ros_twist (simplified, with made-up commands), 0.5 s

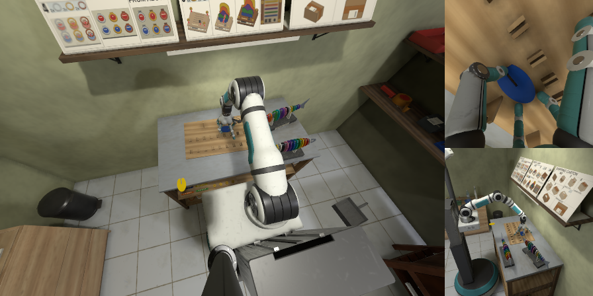R 676 -22 22, -2 1 -100, 5 100 1, 74, tips 0 -44 147, 113 -36 129, 26 37 146, -27 36 146, -113 -37 129. Base. Head -14 59. Camera 9 170 897, 50 -12 -86, -24 -97 0

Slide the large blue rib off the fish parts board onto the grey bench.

twist: {linear: {x: 0.010, y: 0.153, z: -0.001}, angular: {x: 0.00, y: 0.00, z: -0.05}}
gripper: {position: 0.074}
thumb: {thumb_x: 0.000, thumb_y: -0.001, thumb_z: -0.002}
index: {index_x: 0.000, index_y: 0.000, index_z: 0.000}
middle: {middle_x: 0.000, middle_y: 0.000, middle_z: 0.000}
ring: {ring_x: 0.000, ring_y: 0.000, ring_z: 0.000}
little: {little_x: 0.000, little_y: 0.000, little_z: 0.000}
cmd_vel: {linear: {x: 0.000, y: 0.000}, angular: {z: 0.000}}
head: {pan: 0.00, tilt: 0.00}
